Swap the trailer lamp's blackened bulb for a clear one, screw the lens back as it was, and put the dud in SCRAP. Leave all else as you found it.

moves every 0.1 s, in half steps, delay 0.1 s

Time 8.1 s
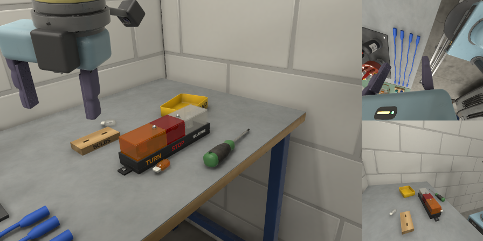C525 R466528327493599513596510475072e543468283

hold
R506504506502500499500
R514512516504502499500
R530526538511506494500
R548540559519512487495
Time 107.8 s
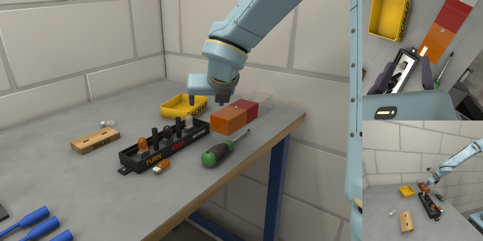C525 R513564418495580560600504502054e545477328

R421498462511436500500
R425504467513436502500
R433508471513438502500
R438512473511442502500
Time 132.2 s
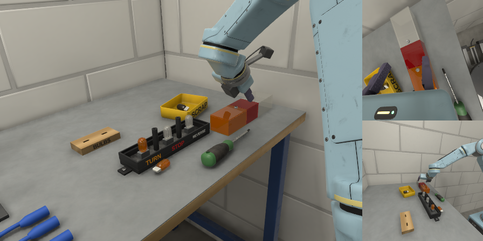C525 R538567433545576547564510423072e542485343

R517506511497486486500
hold
R503500501
hold
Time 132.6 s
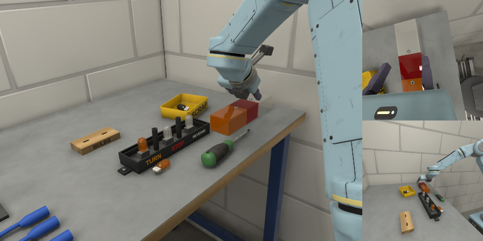C525 R543568436548571551573499432072e542486345

hold
hold
R499504498
R499512498
R500524500
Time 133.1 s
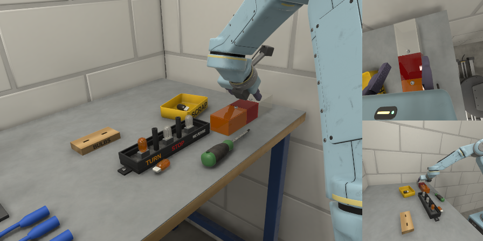C525 R543568436548571551573499432072e542486345

R501532502
R499534503
R498532501
R498520501
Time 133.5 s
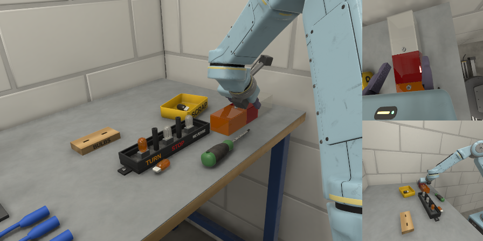C525 R543575436548572551573500432072e541489348

R500510500502500499490
R499504503
R497502503500500500489
R497500503
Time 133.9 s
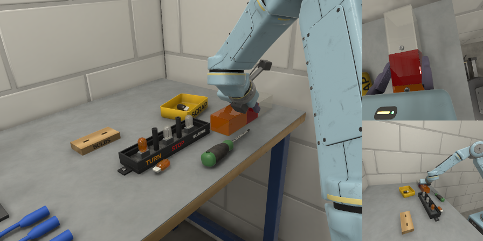C525 R543577436548571551573500432060e541490349

R496500501
hold
hold
R500500500500500500496
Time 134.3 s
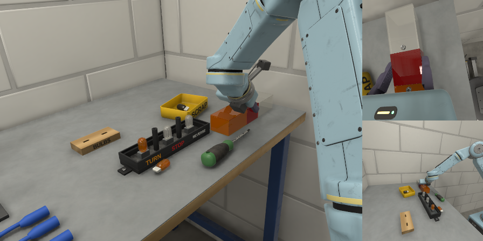C525 R542577436548571551573500432058e541490350

hold
R500500500500500500495
hold
hold
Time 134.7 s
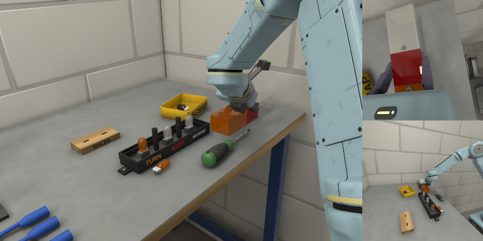C525 R542577436548571551573500432058e541490350

hold
R500494500
R500486500
R495470498
R487454492
R472442480e495476468
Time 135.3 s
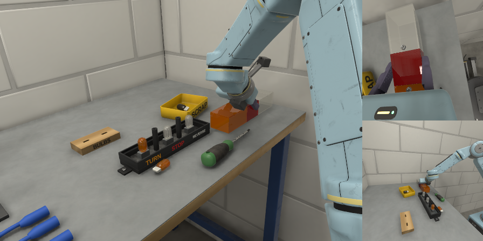C525 R542574436548571551573500432057e540489348

R458440472
R447448463
R435456459500502500500
R431466454502504499500
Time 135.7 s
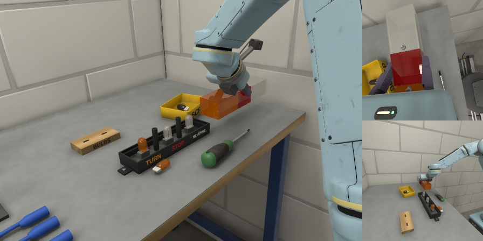C525 R534562431548571551573500432057e538483340

R432472452
R430476450503502501500
R430482450501504502500
R427486449e479492482
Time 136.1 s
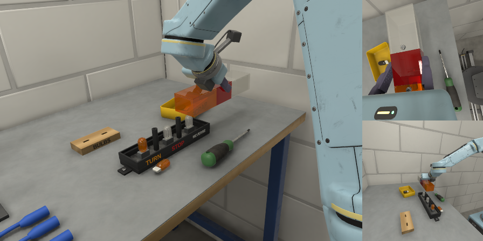C525 R519555420549570551572501430057e531479333

R430488450500500500500
R430492450497496499500
R427500449497494499500
R435514453
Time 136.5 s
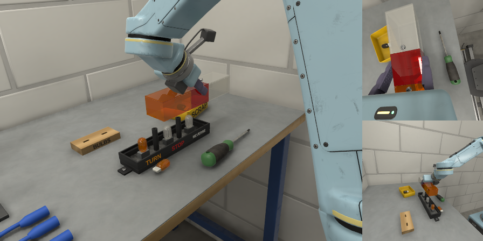C525 R503553409549571551572500430057e526478329

R446530460498498501500
R463546473
R480554486
R492550494
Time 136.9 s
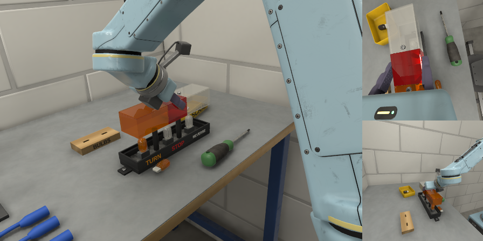C525 R491558401548571551573499432057e520479330

R497538499
R500522500
R500512500e503506509
hold
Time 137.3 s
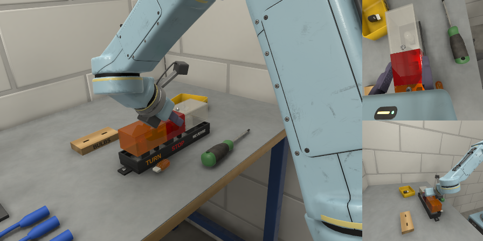C525 R490567400548571551573499432057e518481334

hold
hold
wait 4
R498502501503500501500
R498504501505502502500
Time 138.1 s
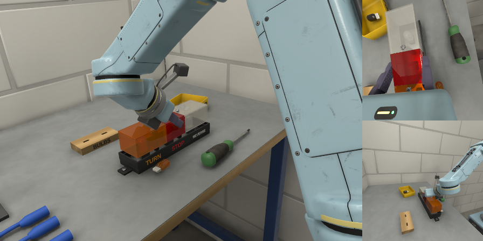C525 R490567400548571551573499432057e519482334

R498504501503502501500
R500504500499500498500
hold
hold
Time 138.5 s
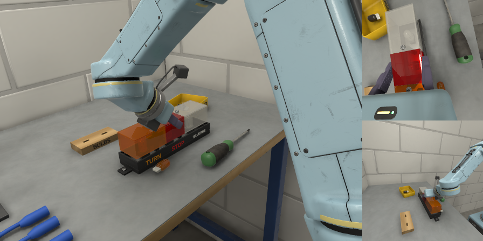C525 R490568400548571552573501431057e518482335

hold
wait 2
R502500499499500503500
R502500499498500505500
hold
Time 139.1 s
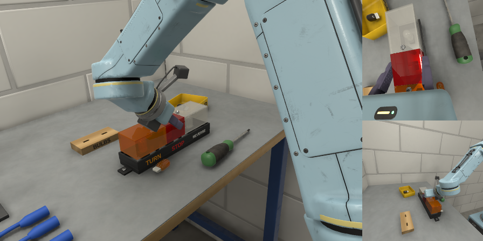C525 R490569400548571551573501431057e518482335

R500498500
hold
hold
hold
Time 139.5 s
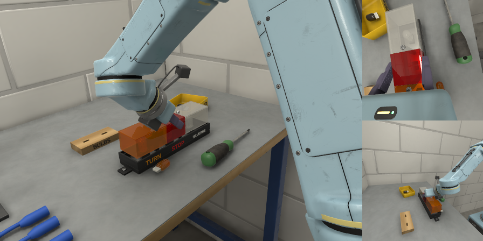C525 R490568400547572551573501431057e519482335

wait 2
R498500501
R498502501
R499504503
R500504500
R500504500
R500506500
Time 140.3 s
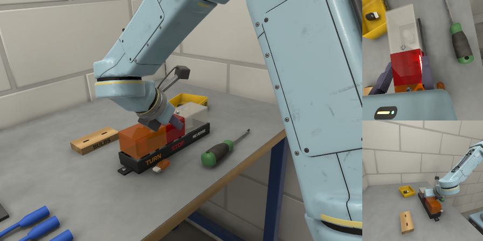C525 R490569400547572551573501431057e519482335

R500508500
R499506498501500496500
R497504499
R498506501
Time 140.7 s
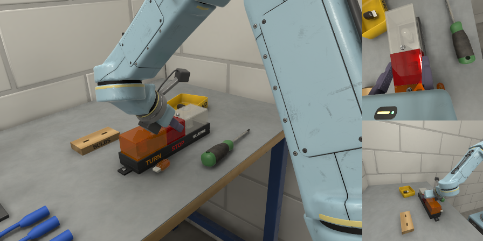C525 R490570400548571551573500431058e518483336

R501506502
R500498500
hold
hold
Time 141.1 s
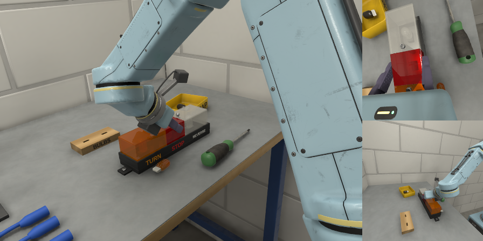C525 R490571400548571551573500432057e517483336

hold
R500500500
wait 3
R502500499500500500510
R502500499500500500506
hold
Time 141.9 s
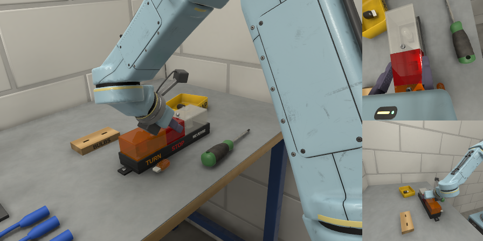C525 R490571400548571551573500432058e517483336

hold
R502500499500500500508
hold
R501498497
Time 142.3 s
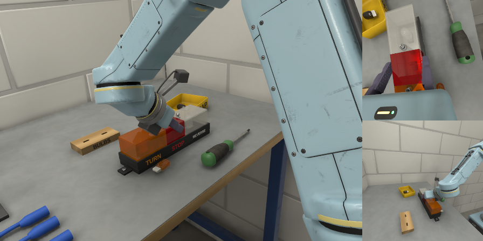C525 R490571400548571551573500432065e518483336

R501492497
R505482496502500499500
R510470492504500499500
R519464481509498495493
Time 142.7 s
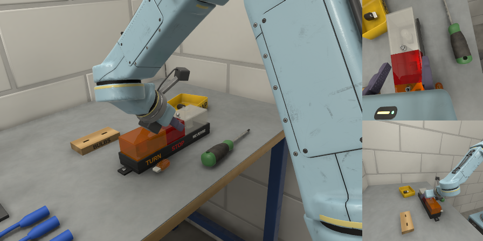C525 R491569399548571552573500432072e518482334

R534466465516496492500
R549480451519494489478
R562498440516492486500
R566518441512490485486
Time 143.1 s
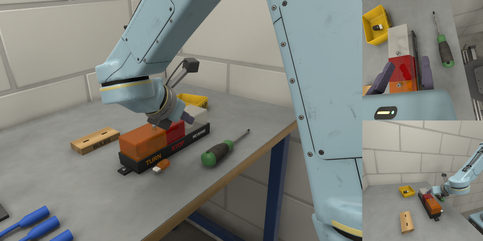C525 R498562392550562560575503434058e521476324

R562532448507488489500
R549538466502490493500
R534534482501494496500
R517522494499498498500
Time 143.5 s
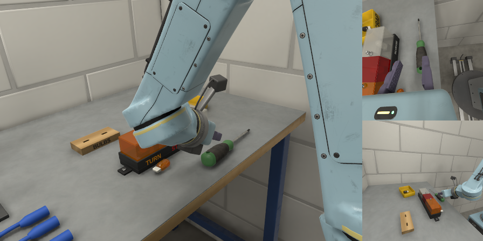C525 R511568382550555567580501440044e523474317

R506510498
hold
hold
R500500500
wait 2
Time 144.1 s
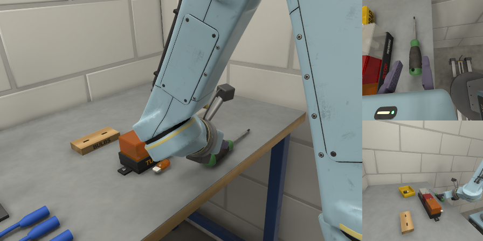C525 R513571381550554568581500441044e523474319

R499508504500502500497
R499516509
R502528516500502500500e494518542
R505538520500502500500
R507540519500502500500
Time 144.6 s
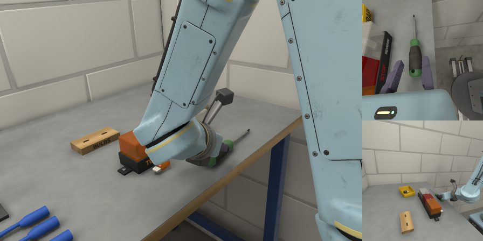C525 R513574382551554567580500440041e522476324

R507534513
R505524507
R501514504500500500492
R499504503
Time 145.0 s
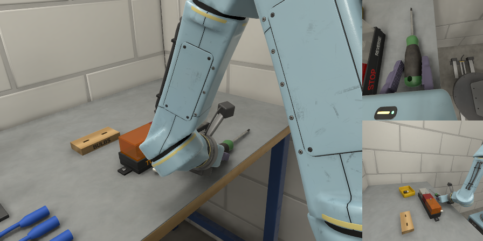C525 R514582386551554567579500439041e520481333

R499500503500500500489
R499500503
R498500501500500500490
R498500501500500500490
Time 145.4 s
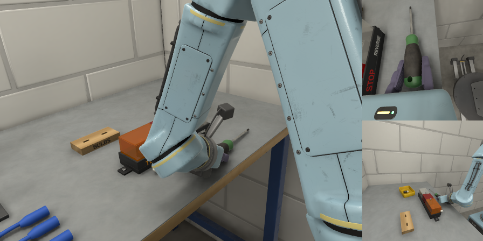C525 R514582386551554566579500439033e520481333

R500500500500500500490
R500500500
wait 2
R500492500499500503500
R502480499497502503500
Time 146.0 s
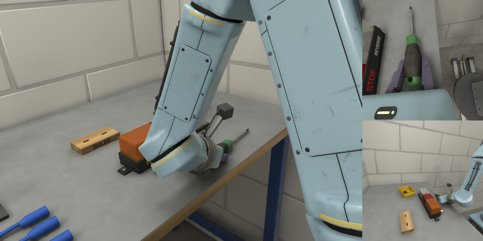C525 R514582386551554566579500439032e520481333

R506464498493508511500
R510450499488514519500
R516444497483518525500
R516444497479522531500
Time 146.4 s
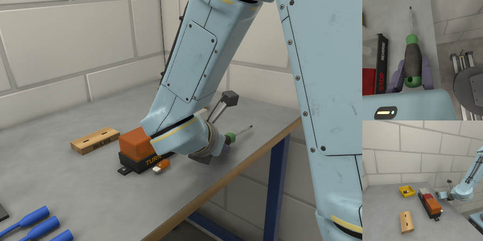C525 R515575386550562560575502434032e525476325

R515448495478522535500
R513448495477522536500
R511450496475520536500
R509452497473518537500
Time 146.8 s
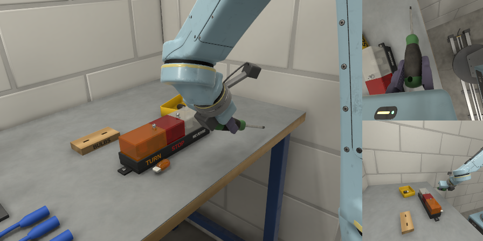C525 R519563385541582541562508422032e532471310

R509452495472514542500
R504452494469512545500
R502454495468512549500
R501458496467512552500
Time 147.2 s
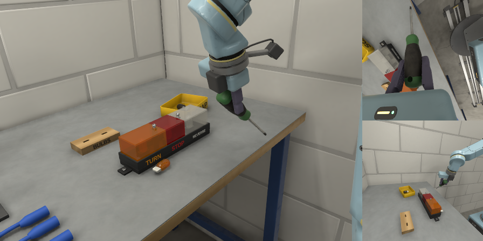C525 R520553384516597518551508414032e536469304

R499464496467512556500
R497468497468514560500e536508530
R495474498469514562500
R492480496471512561500
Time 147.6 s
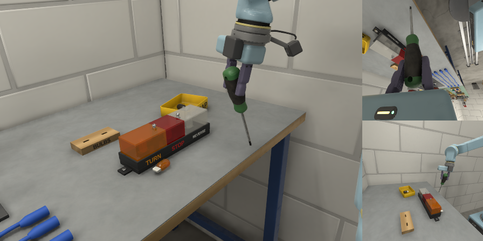C525 R520544384476597496539506408032e541470308

R490494497472510559500
R493506498475510551500
R497514499481506536500
R497516499488502521500
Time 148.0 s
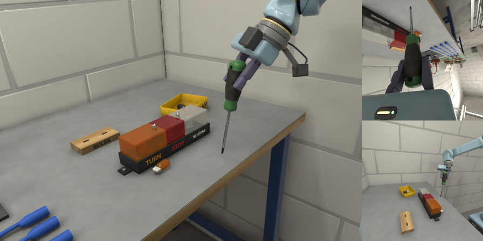C525 R519542384438576482530502405032e550473316

R497510499495502510500
hold
hold
hold
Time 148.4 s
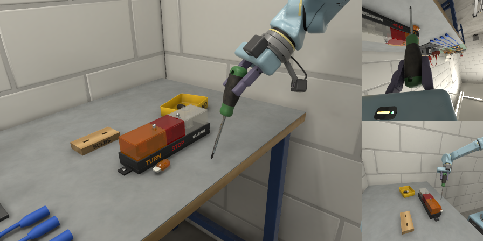C525 R518544383430568480528500404032e553474319

R500504500
R500506500
R502510499499498498500
R502512499502498495505
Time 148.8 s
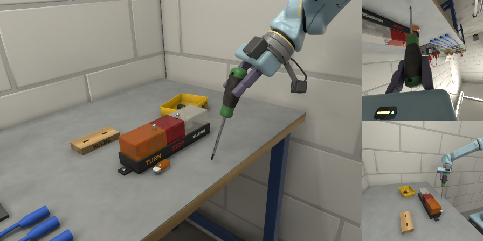C525 R518545383430569479528500404032e553475319

R503510501505500483500
R502508499507502472500
R503508501513500459500
R503508501514500450500
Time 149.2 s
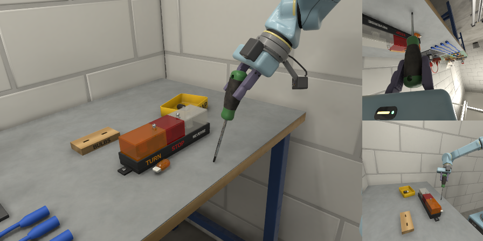C525 R519546383441579483528500404033e551474318

R503506501514500450500
R504504501514500455500
R505504502511500464500
R503502501507500476490
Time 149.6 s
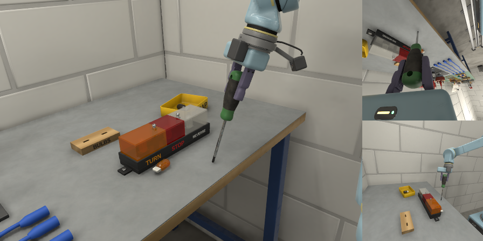C525 R520547384470595491529500404032e543471312

R501502502504500488500
hold
hold
hold
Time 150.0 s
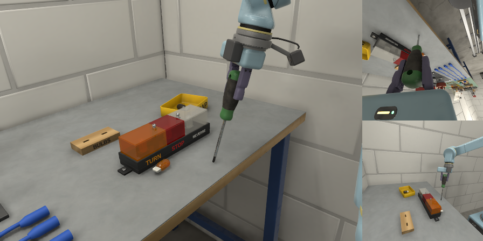C525 R519547384476597493529500404031e542471310

R498492505501496496500
R491480510502488493500
R475460519504474492500
R464444532506462492500
R454438544507454489500
